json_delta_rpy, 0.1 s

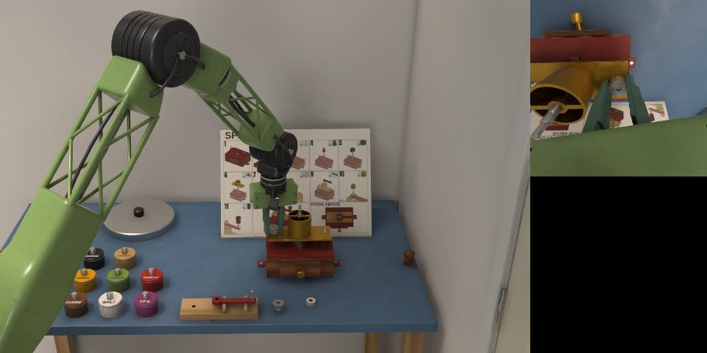R 861 -26 99, 0 0 -100, -78 62 0, 24. Base. Camera -285 -900 1002, 70 55 -46, 61 -79 -1

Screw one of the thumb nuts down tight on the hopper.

{"arm": {"rotation": {"roll": 0.0, "pitch": 0.0, "yaw": -2.7}, "grip": 0.00}}
